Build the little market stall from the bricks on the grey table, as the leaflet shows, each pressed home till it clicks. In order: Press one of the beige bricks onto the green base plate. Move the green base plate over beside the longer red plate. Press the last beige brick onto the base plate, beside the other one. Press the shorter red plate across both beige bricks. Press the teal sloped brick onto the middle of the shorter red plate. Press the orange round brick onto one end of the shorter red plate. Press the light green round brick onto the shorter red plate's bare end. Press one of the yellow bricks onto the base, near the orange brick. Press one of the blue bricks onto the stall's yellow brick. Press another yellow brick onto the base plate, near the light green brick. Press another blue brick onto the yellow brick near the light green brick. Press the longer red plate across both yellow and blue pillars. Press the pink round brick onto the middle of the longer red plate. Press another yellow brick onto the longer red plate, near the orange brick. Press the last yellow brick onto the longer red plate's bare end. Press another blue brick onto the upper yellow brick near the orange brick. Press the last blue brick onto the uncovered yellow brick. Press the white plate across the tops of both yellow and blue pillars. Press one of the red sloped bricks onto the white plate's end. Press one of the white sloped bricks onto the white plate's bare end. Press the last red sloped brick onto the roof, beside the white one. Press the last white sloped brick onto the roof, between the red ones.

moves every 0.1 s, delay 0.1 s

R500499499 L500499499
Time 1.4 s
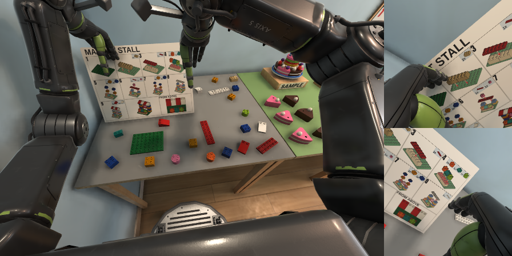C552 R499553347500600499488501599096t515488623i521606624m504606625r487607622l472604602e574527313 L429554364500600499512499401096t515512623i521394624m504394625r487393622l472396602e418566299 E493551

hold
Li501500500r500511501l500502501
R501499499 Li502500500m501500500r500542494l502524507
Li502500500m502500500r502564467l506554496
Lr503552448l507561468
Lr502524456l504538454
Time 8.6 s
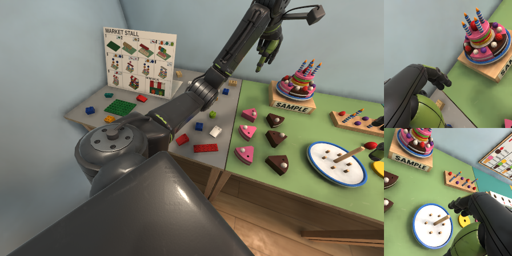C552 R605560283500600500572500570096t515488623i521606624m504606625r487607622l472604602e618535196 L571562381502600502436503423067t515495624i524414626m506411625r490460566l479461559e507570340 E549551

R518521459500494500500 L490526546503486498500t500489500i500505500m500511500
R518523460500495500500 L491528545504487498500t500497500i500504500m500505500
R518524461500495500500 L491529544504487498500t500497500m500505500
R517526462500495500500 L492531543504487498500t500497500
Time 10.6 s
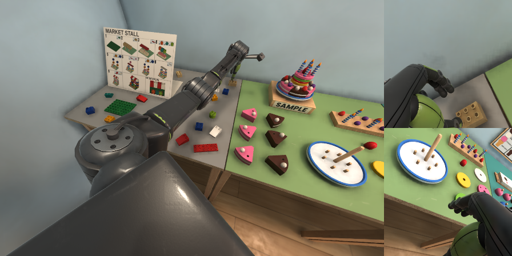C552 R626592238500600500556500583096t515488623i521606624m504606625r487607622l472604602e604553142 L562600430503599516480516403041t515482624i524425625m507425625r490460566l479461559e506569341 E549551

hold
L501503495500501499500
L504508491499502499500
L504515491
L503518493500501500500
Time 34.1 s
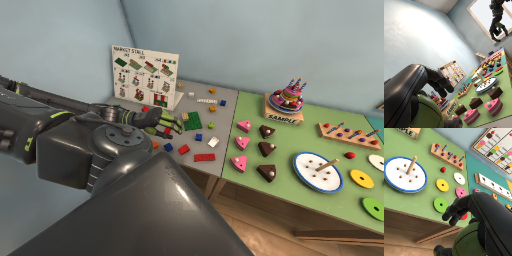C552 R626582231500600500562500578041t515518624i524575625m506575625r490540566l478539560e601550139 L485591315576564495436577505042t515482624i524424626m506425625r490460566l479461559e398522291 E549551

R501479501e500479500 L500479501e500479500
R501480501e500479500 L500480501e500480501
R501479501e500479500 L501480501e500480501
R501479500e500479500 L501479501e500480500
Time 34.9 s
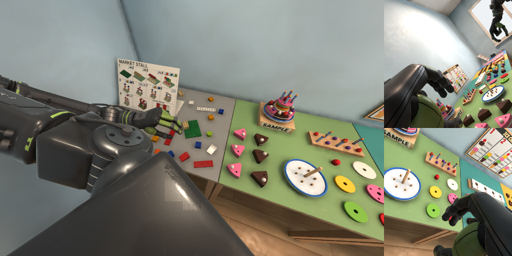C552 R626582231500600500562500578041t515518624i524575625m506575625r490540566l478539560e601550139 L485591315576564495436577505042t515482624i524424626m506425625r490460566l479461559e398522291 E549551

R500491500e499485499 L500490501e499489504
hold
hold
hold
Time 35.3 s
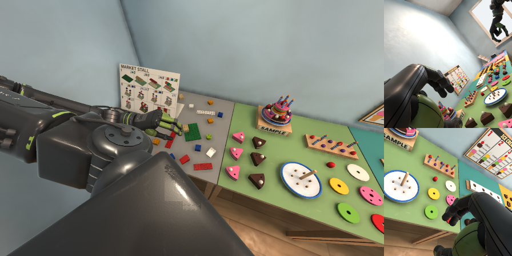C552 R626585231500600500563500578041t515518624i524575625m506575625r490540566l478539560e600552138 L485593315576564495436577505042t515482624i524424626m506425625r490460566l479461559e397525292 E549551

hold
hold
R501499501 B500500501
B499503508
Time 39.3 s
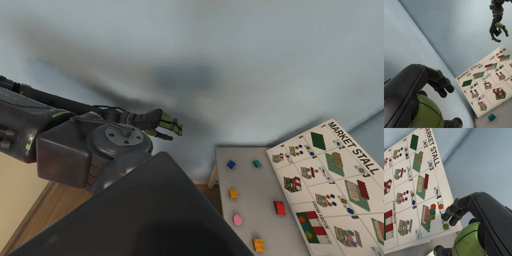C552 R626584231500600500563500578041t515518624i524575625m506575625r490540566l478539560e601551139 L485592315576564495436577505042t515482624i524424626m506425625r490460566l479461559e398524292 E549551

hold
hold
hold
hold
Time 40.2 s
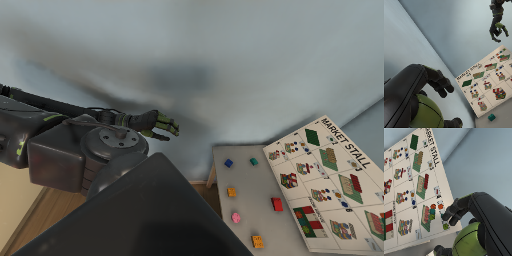C552 R625584244500600500554500584041t515518624i524575625m506575625r490540566l478539560e609551149 L477593313577564503436577498042t515482624i524424626m506425625r490460566l479461559e391524281 E543551

E381500
E361500
E353500
E357500
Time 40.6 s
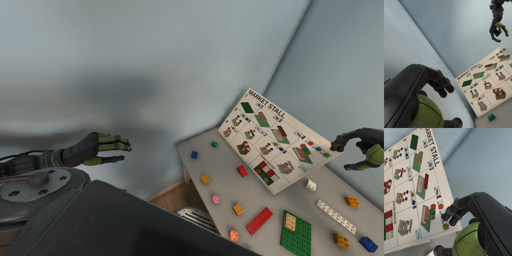C552 R605584299500600500510500599041t515518624i524575625m506575625r490540566l478539560e634551207 L441593293567564537444577469042t515482624i524424626m506425625r490460566l479461559e380524225 E516551

E373500
E399500
E434500
hold
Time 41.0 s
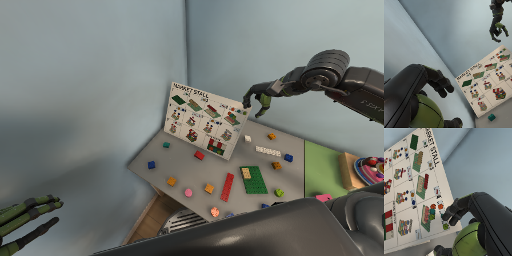C552 R551584343500600500455500589041t515518624i524575625m506575625r490540566l478539560e625551281 L416593251537564567469577444042t515482624i524424626m506425625r490460566l479461559e400524161 E484551

hold
hold
hold
hold
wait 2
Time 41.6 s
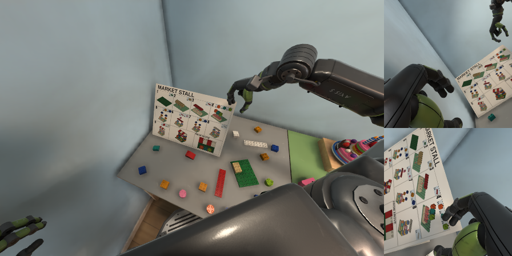C552 R546584345500600500451500587041t515518624i524575625m506575625r490540566l478539560e623551287 L415593246533564569472577442042t515482624i524424626m506425625r490460566l479461559e404524156 E481551

hold
R499500500498501501500
R498501499496503503500
R496502499494506506500
R495503498492508508500
R494503497489510510500
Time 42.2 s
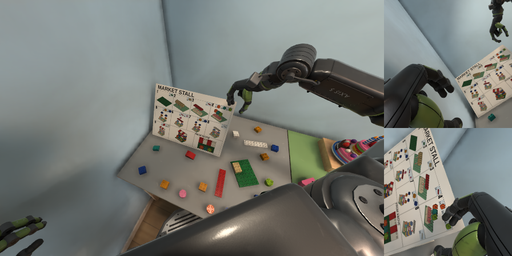C552 R545585344493600493457503590041t515518624i524575625m506575625r490540566l478539560e622552287 L415593246533564569472577442042t515482624i524424626m506425625r490460566l479461559e404524156 E481551

R493503497487513511500
R491503497484515513500
R490503497482518514500
R490502497480520515500
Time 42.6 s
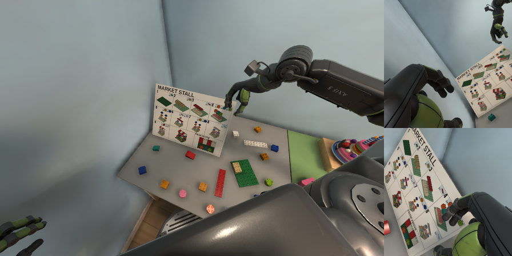C552 R540586342472593476474517595041t515518624i524575625m506575625r490540566l478539560e622552288 L415593246533564569472577442042t515482624i524424626m506425625r490460566l479461559e404524156 E481551

R489500498477522516500
R489499499474524517500
R489498501472526517500
R489497503470528517500
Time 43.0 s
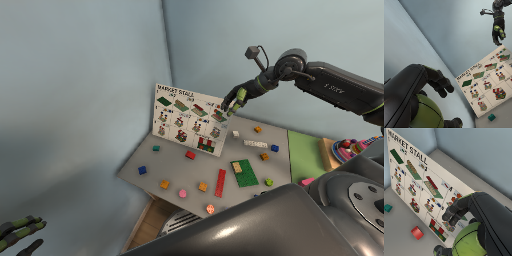C552 R534586340440570462499547588041t515518624i524575625m506575625r490540566l478539560e622553289 L415593246533564569472577442042t515482624i524424626m506425625r490460566l479461559e404524156 E481551

R490496505467530517500
R492495508464530516500
R493495510462531516500
R494495513460532515500
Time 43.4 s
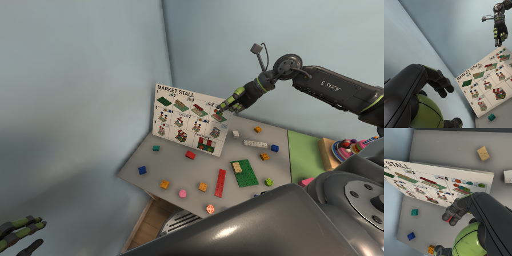C552 R529582343410532470514586549041t515518624i524575625m506575625r490540566l478539560e621554290 L415593246533564569472577442042t515482624i524424626m506425625r490460566l479461559e404524156 E481551

R497496515458532514500e499507502 Le500500500
R500497516457531514500e498508502
R502498517455530514500
R503498518454529513500
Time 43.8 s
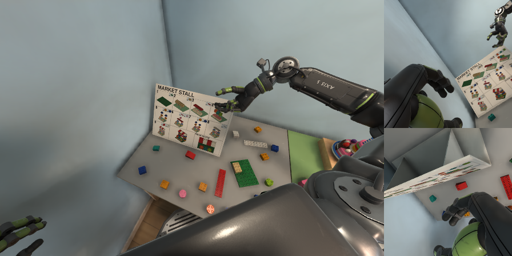C552 R528580351400502507501599483041t515518624i524575625m506575625r490540566l478539560e620556291 L415593246533564569472577442042t515482624i524424626m506425625r490460566l479461559e404524156 E481551

R505500518453528513500
R506502518453526513500
R508503517453524513500
R509502516453522513500
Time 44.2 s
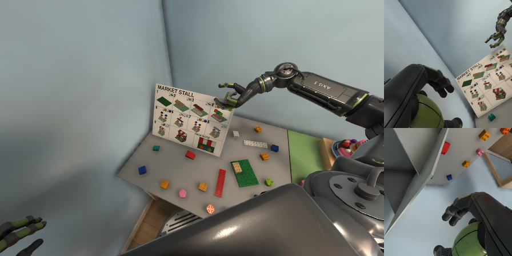C552 R531580360412502547465562430041t515518624i524575625m506575625r490540566l478539560e620558291 L415592246533564569472577442042t515482624i524424626m506425625r490460566l479461559e404524156 E481551

R510502515454520514500e499507500
R510502515455518514500e499508500
R510503514456516514500e499507500
R510501513459515514500
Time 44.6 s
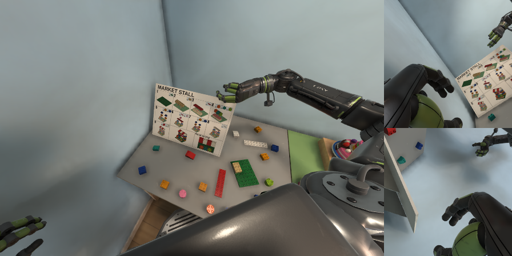C552 R536582367426525562435497424041t515518624i524575625m506575625r490540566l478539560e619561292 L415592246533564569472577442042t515482624i524424626m506425625r490460566l479461559e404524156 E481551

R511501512461513514500
R511500512464511514500
R511500511467510514500
R510500510471508513500
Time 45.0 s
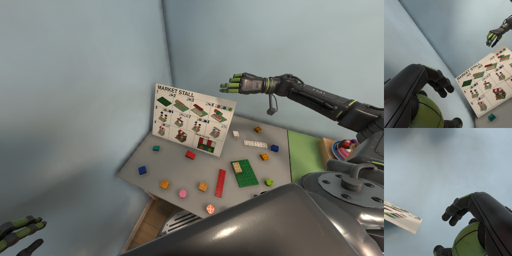C552 R541584372430544556430445454041t515518624i524575625m506575625r490540566l478539560e619562292 L415593246533564569472577442042t515482624i524424626m506425625r490460566l479461559e404524156 E481551

R510499509474507513500
R509499509477506512500
R508499508480505510500
R506499507483504509500e500505498
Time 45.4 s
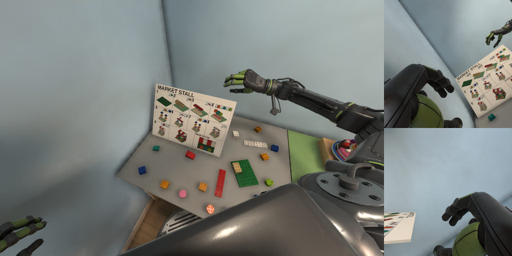C552 R546584376426549546440421487041t515518624i524575625m506575625r490540566l478539560e619563292 L415593246533564569472577442042t515482624i524424626m506425625r490460566l479461559e404524156 E481551

R505499505487503507500
R504499504491502505500
R503499503495502503500
R501500501497501501500
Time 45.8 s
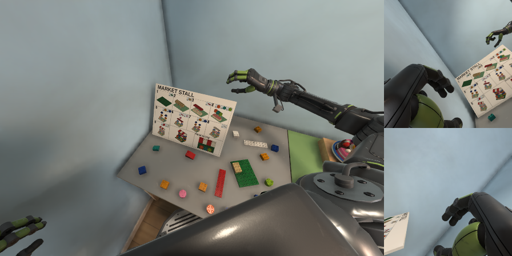C552 R548583377423550540447415503041t515518624i524575625m506575625r490540566l478539560e619564292 L415592246533564569472577442042t515482624i524424626m506425625r490460566l479461559e404524156 E481551

R499499500499500500500
R499499500
hold
hold
R499511503500498494500
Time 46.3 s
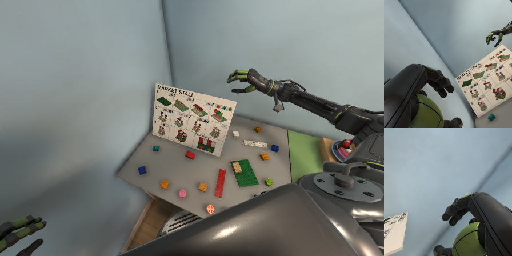C552 R548583378423550539448415506041t515518624i524575625m506575625r490540566l478539560e619564292 L415592246533564569472577442042t515482624i524424626m506425625r490460566l479461559e404524156 E481551

R499523507500496488500
R500533511501494482500
R500541514501493477500
R499547515500492475500
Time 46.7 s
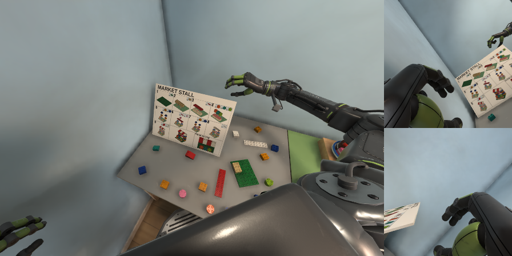C552 R549595381432565535431427501041t515518624i524575625m506575625r490540566l478539560e614567299 L415592246533564569472577442042t515482624i524424626m506425625r490460566l479461559e404524156 E481551

R499548514501492475500
R499549513502493474500
R499549513504493475500
R499549512505492475500
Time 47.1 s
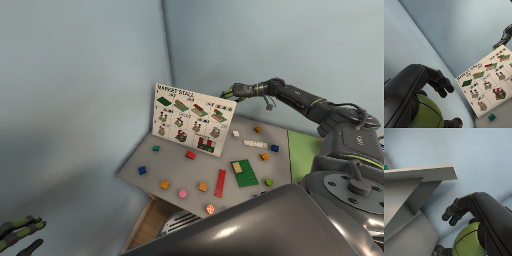C552 R549618386457585529410458491041t515518624i524575625m506575625r490540566l478539560e603570309 L415592246533564569472577442042t515482624i524424626m506425625r490460566l479461559e404524156 E481551

R499549511505492475500
R499545510505493477500
R499539509505494480500
R499530506503496487500
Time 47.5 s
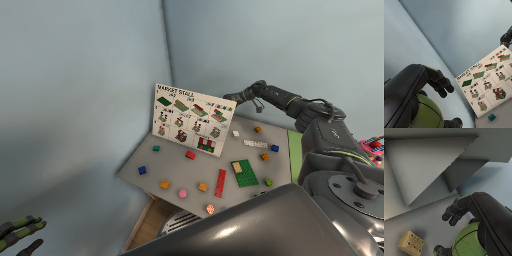C552 R550639391485594532403492478041t515518624i524575625m506575625r490540566l478539560e592573316 L415592246533564569472577442042t515482624i524424626m506425625r490460566l479461559e404524156 E481551

R500521504
R501512501
hold
hold
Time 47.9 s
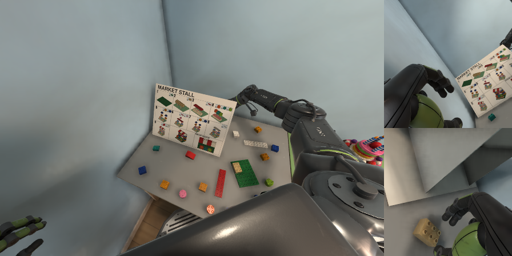C552 R551647392492594533403500475041t515518624i524575625m506575625r490540566l478539560e589576318 L415592246533564569472577442042t515482624i524424626m506425625r490460566l479461559e404524156 E481551

hold
hold
hold
R500498499
hold
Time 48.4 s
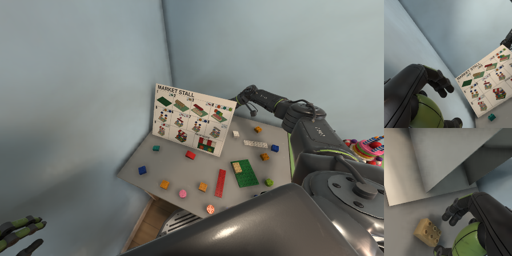C552 R551647392492594533403500475041t515518624i524575625m506575625r490540566l478539560e589576317 L415593246533564569472577442042t515482624i524424626m506425625r490460566l479461559e404524156 E481551

hold
hold
R500509499
R501519498
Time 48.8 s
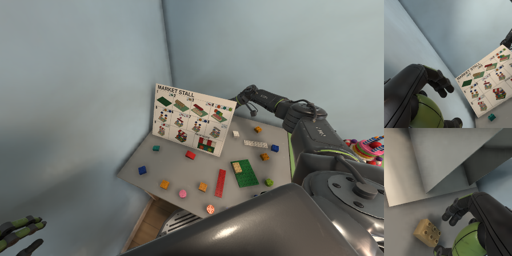C552 R551648392492594533403500475041t515518624i524575625m506575625r490540566l478539560e588576318 L415592246533564569472577442042t515482624i524424626m506425625r490460566l479461559e404524156 E481551

R500522498
R500519499
R500510500
hold
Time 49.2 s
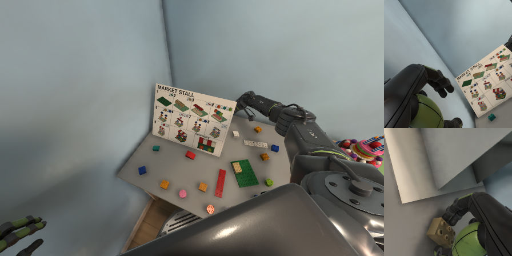C552 R551656392492594533403500475041t515518624i524575625m506575625r490540566l478539560e584581318 L415592246533564569472577442042t515482624i524424626m506425625r490460566l479461559e404524156 E481551

R500499500500501500500
hold
hold
Rt500506500i500494500m500494500
Rt500512500i500488500m500488500
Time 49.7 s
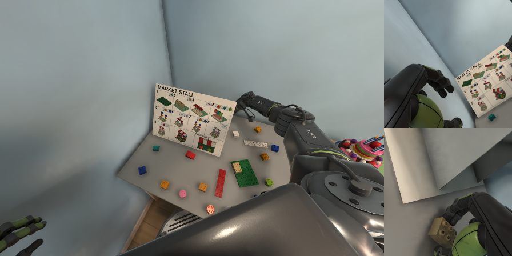C552 R551656392492594533403500476041t515519624i524575625m506575625r490540566l478539560e585581318 L415592246533564569472577442042t515482624i524424626m506425625r490460566l479461559e404524156 E481551

Ri500488500m500488500
Rt500502500i500498500m500499500
Rt502517495i499495497m500495496r500501498l501500498
Rt504531488i498488495m500488493r500500497
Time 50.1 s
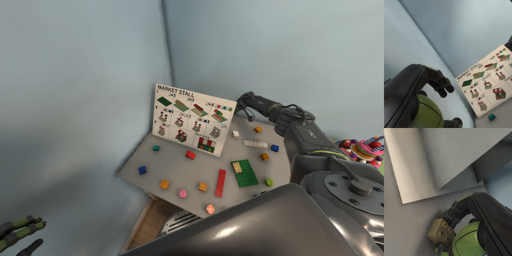C552 R551656392492594533403500476029t515524625i524567626m506568626r490540566l478539560e585581318 L415593246533564569472577442042t515482624i524424626m506425625r490460566l479461559e404524156 E481551

R500498500t504537484i498483494m499483492l501500497
R500488499t504534485r500500497
R502478496t503535485i497480493m499481492r500500497l501500497
R509476484r500500497
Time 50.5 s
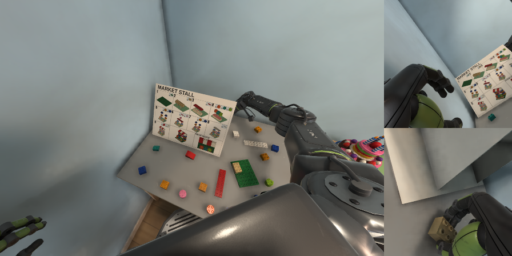C552 R551653391492594533403500476025t516528624i524568625m506568625r490540563l479539557e589578317 L415593246533564569472577442042t515482624i524424626m506425625r490460566l479461559e404524156 E481551

R516479471500501500500r500500497l500500498
R521485460500502500500i498480494r500500497l500500498
R522490455499502501500
R520493453499502501500r500501498l500501498
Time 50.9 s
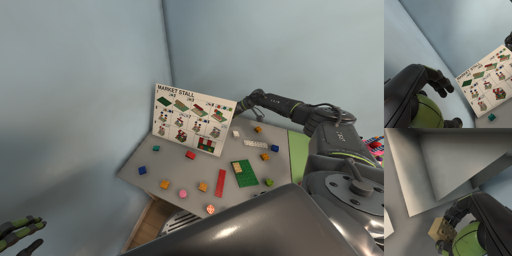C552 R558645378493594534402501478025t515528624i523568625m506568625r490540559l479539554e608570304 L415592246533564569472577442042t515482624i524424626m506425625r490460566l479461559e404524156 E481551

R516493452
R512494451500501500500
R510495450499502500500r499501499l500501499
R506496450499502501500
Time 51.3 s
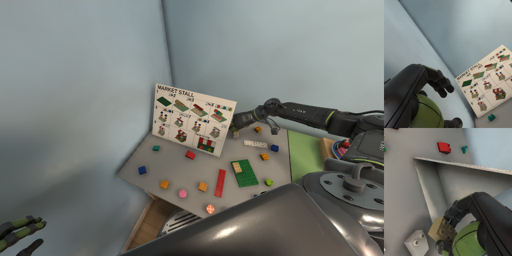C552 R565643357494594534402501481025t515527624i523568625m506568625r490541558l479540552e621561288 L415592246533564569472577442042t515482624i524424626m506425625r490460566l479461559e404524156 E481551

R503497449499502501500
R500498449r500501499l500501499
R497498450500501500500
R493499450500502500500
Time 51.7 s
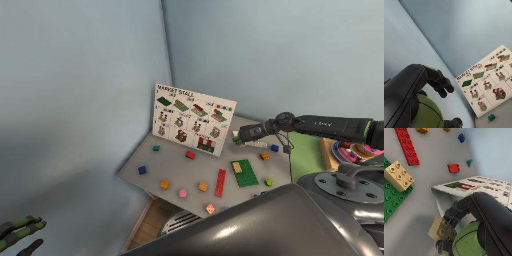C552 R566642335494594534401500484025t515527624i523568625m506568625r490542557l478542551e627550276 L415592246533564569472577442042t515482624i524424626m506425625r490460566l479461559e404524156 E481551

R490499451499502500500e506483477
R488499451499502500500
R487500453
R487504456499501500500
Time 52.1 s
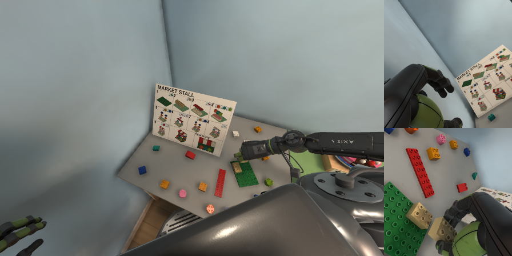C552 R562641313496594534401500487025t515527624i523568625m506568625r490542556l478542551e628543268 L415593246533564569472577442042t515482624i524424626m506425625r490460566l479461559e404524156 E481551

R488507462
R492511477499501501500
R496514491
R499510499500500500500
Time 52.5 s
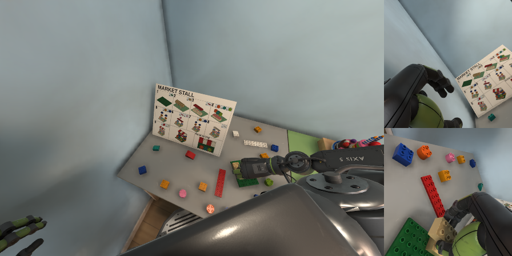C552 R558645299496594534401499488025t515527624i523568625m506568625r490542556l478542551e628543270 L415593247533564569472577442042t515482624i524424626m506425625r490460566l479461559e404524156 E481551

R500504500
hold
hold
hold
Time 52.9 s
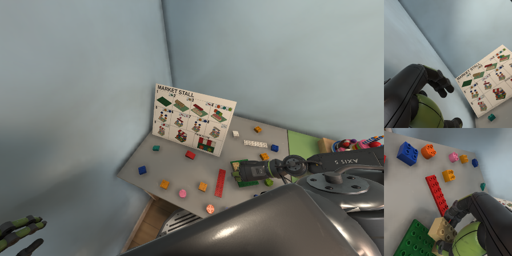C552 R558647299496594534401500488025t515527624i523568625m506568625r490542556l478542551e628544270 L415593247533564569472577442042t515482624i524424626m506425625r490460566l479461559e404524156 E481551

hold
R500500502
R500500503
R499500502
hold
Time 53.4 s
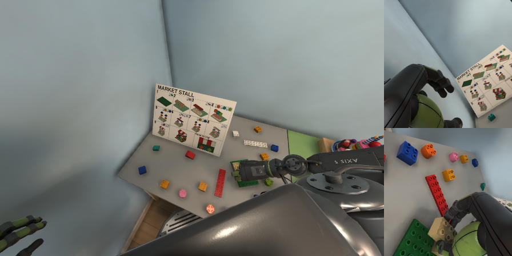C552 R558647300496594534401500488025t515527624i523568625m506568625r490542556l478542551e628544271 L415593247533564569472577442042t515482624i524424626m506425625r490460566l479461559e404524156 E481551

hold
R504502499499497498500
R507504499499495497500t502535485m499482493r500501499
R505507500499496498500
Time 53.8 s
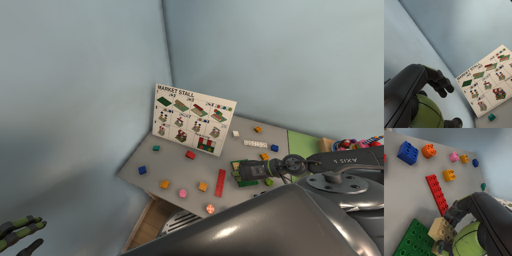C552 R559648299496594533401501485025t515527624i523568625m506568625r490542556l478542551e628544271 L415593247533564569472577442042t515482624i524424626m506425625r490460566l479461559e404524156 E481551

R502509501
R500509501
R499508502
R500506501
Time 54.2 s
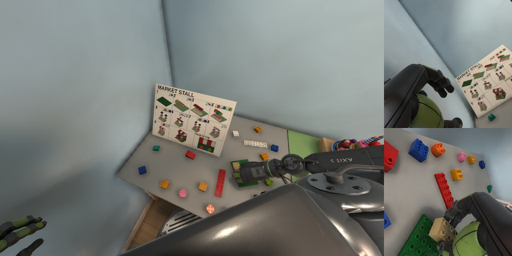C552 R560652299496595532402502483025t514528624i523568625m505568625r490543556l478542551e628547272 L415593247533564569472577442042t515482624i524424626m506425625r490460566l479461559e404524156 E481551

R500503501
hold
hold
hold
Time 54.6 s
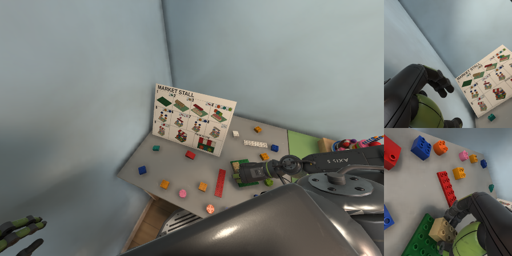C552 R560653299497595532401502483025t514528624i523568625m505568625r490543556l478542551e628548273 L415593247533564569472577442042t515482624i524424626m506425625r490460566l479461559e404524156 E481551

R500500501500501501500
R500500501501503503500
R500501501
R499503501
